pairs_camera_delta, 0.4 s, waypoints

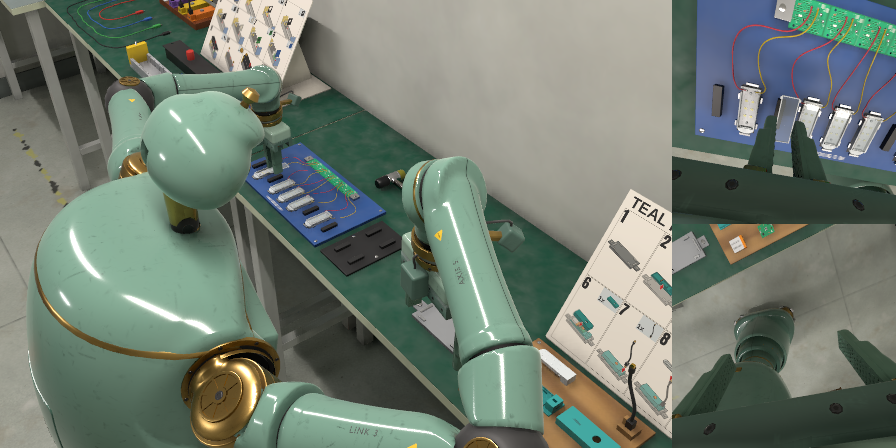R 127 129 965, 4 78 63, 40 56 -72, 110. L -140 -133 1748, 7 77 63, 57 49 -66, 17. Base. Camera 1041, -4 -78 -63

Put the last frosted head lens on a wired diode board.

R: position x=+0 y=+0 z=+0 | L: position x=-30 y=-6 z=+35 rotation rx=+0.3 ry=-0.2 rz=+0.1 grip=-3 | base forward=+0 left=+0 turn_left=+0.0
